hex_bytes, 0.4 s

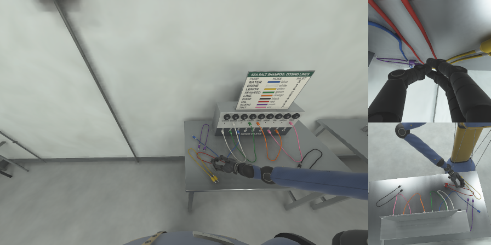R 222 847 476, -57 59 57, -63 13 -77, 0, tips 0 -6 174, 15 1 176, -15 1 177. Base. Camera 1749, 0 68 73, 100 1 0

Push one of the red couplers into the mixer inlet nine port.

75F7E7499800800800FF68007AC84680085782E80086282D800800800
